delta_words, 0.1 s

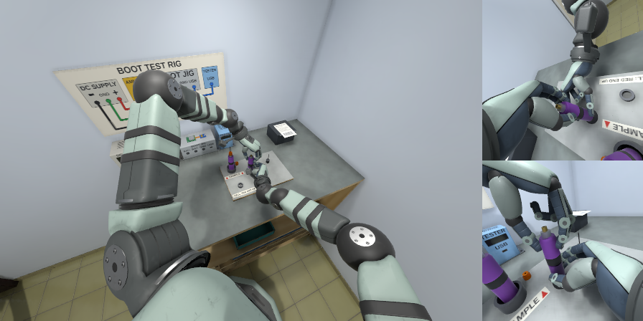R 45 569 475, -61 50 62, 72 0 70, 17, tips 13 25 104, 21 54 105, 5 55 105, -8 36 47. L 43 510 477, 0 100 0, -96 0 29, 18, tips 13 -24 104, 20 -55 105, 5 -55 105, -9 -34 50. Base. Head 39 47. Camera 612, 0 74 68, 100 0 0

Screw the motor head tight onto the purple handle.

R down 2 tipaway 0 close 15t502528488i497484494m499487494r500500500 L right 0 cw 14 open 1t500501500i500499500m500499500r500500501 B500500500 E499500
